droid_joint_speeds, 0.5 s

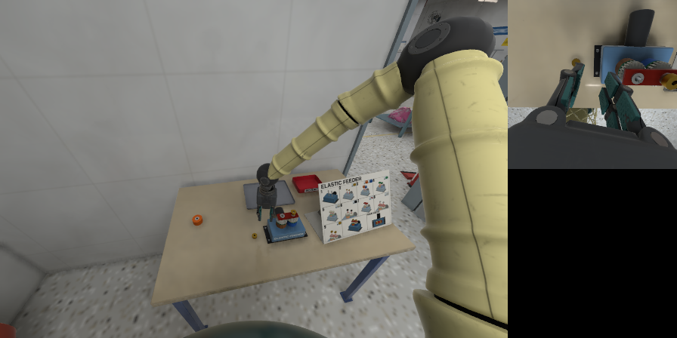R joints 130 15 31 117 118 37 74, 637 -74 164, 1 0 -100, -12 -99 0, 38. Torso joints 739. Camera 138 -3 783, 81 -3 -59, -4 -100 0

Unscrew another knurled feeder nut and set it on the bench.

[0.28, -0.02, -0.46, 0.01, 0.56, -0.19, 1.35, 0.66, 0.000]
